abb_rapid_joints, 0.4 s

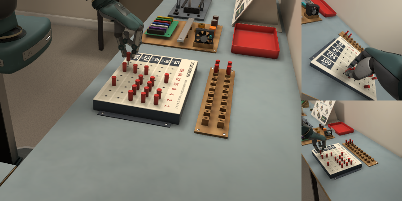R joints 12 -3 140 7 0, 458 -69 71, 0 0 -100, 98 -21 0, 0, tips 15 36 124, 17 57 126, 7 45 63. Torso joints 485. Camera 631 -936 447, -11 86 -51, 99 15 4
MoveAbsJ [11.9,-3.3,139.6,6.5,0.1], vmax, fine, tool0;
g_MoveTo 0.0;
Set_thumb [15.3,36.4,124.4];
Set_index [17.4,56.5,125.9];
Set_middle [6.6,45.2,62.7];
Set_torso [485.0];

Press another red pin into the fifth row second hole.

MoveAbsJ [12.0,-3.2,139.6,6.5,0.1], vmax, fine, tool0;
g_MoveTo 0.4;
Set_thumb [17.3,42.6,122.3];
Set_index [17.5,49.4,122.9];
Set_middle [6.6,44.9,63.2];
